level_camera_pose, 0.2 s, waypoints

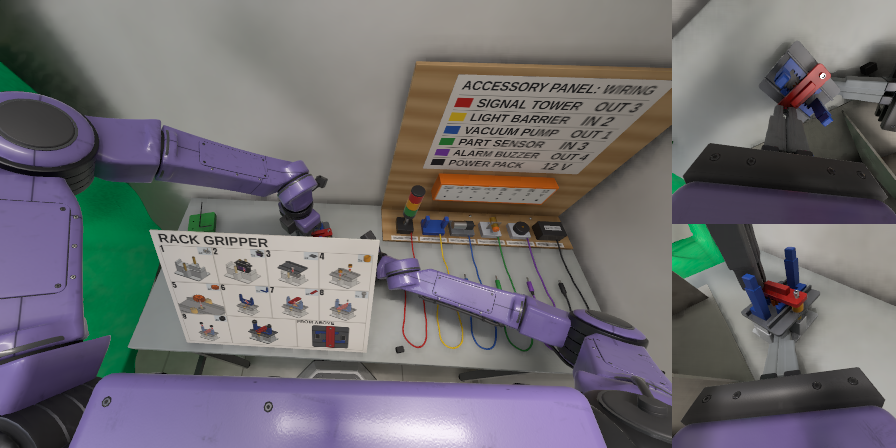R -5 667 335, -76 42 49, 54 0 84, 0. L -84 612 353, 0 100 0, 71 0 -70, 5. Base. Head 1 58. Camera 1537, 0 84 54, 100 0 0
R499667334424542549554500584000 L479653338500600500571500430005 B500500500 E500500

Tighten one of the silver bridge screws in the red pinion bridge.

R499667334424544549554500584000 L478653340500600500513500401000
